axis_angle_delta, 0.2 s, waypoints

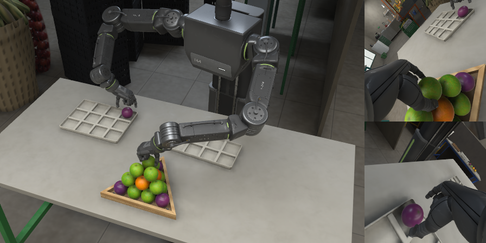R 304 -325 73, 0 0 -100, -56 83 0, 48, tips 12 -2 105, 12 80 106, 5 37 62, -8 33 55, -18 33 50. L 576 14 134, 0 0 -100, -16 99 0, 31, tips 13 -10 105, 13 -68 106, 5 -37 52, -8 -35 47, -18 -35 42. Base. Camera 1379 689 1191, -64 -42 -64, -56 83 1

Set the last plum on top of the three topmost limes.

right position: 0.0 0.0 -1.6; gripper: 4.2; thumb: 0.0 0.5 0.0; index: 0.0 -0.5 0.0; middle: 0.0 0.0 -0.1; ring: 0.0 0.0 0.0; little: 0.0 0.0 -0.1
left position: 0.0 0.1 -0.2; rotation: -1.00 0.07 -0.01 0.1; gripper: 1.5; thumb: 0.1 -0.6 0.0; index: 0.0 0.6 0.0; middle: 0.0 0.0 0.0; ring: 0.0 0.0 0.0; little: 0.0 0.0 0.0
base: 0.0 0.0 0.0
